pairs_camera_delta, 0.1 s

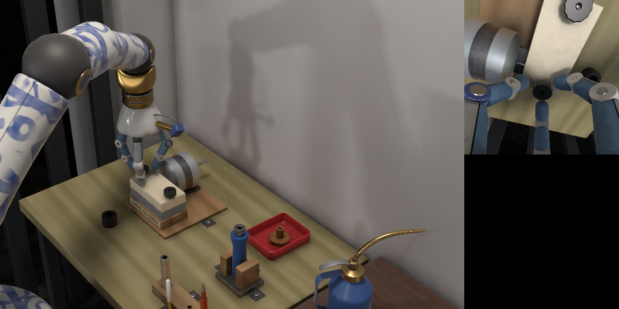R -179 25 1537, 0 84 55, -88 26 -39, 34, tips 0 -26 146, 22 13 146, -21 13 146. Base. Camera 950, 0 -84 -55

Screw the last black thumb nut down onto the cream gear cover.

position x=+0 y=+1 z=-1 rotation rx=+0.0 ry=+0.0 rz=+0.0 grip=+4 thumb thumb_x=+0 thumb_y=-2 thumb_z=+0 index index_x=+1 index_y=+0 index_z=+0 middle middle_x=-2 middle_y=+1 middle_z=+0 | base forward=+0 left=+0 turn_left=+0.0
